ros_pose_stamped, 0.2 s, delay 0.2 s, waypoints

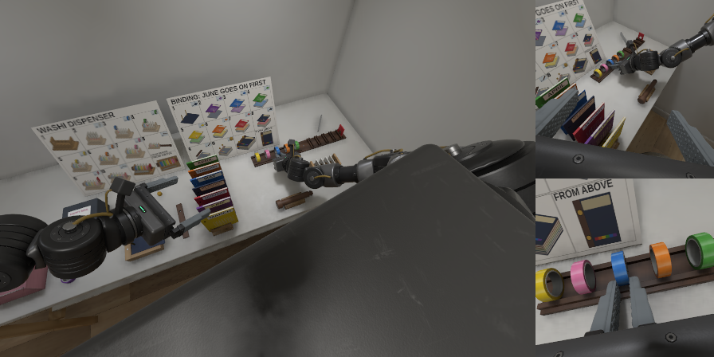R 563 -360 831, 78 -14 -61, -17 -99 0, 14. L 378 26 1159, 29 -80 -53, -95 -30 -6, 110. Base. Camera 108 -33 1606, 43 -25 -87, -50 -87 0
right_pose: {position: {x: 0.5628, y: -0.3600, z: 0.8314}, orientation: {x: 0.895, y: -0.075, z: 0.437, w: 0.039}}
right_gripper: {position: 0.0136}
left_pose: {position: {x: 0.3781, y: 0.0262, z: 1.1589}, orientation: {x: 0.695, y: -0.530, z: 0.408, w: 0.265}}
left_gripper: {position: 0.1100}
base: {forward: 0.0000, left: 0.0000, turn_left: 0.000}

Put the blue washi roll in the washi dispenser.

right_pose: {position: {x: 0.5597, y: -0.3616, z: 0.8593}, orientation: {x: 0.895, y: -0.073, z: 0.439, w: 0.033}}
right_gripper: {position: 0.0000}
left_pose: {position: {x: 0.3781, y: 0.0261, z: 1.1589}, orientation: {x: 0.695, y: -0.530, z: 0.408, w: 0.265}}
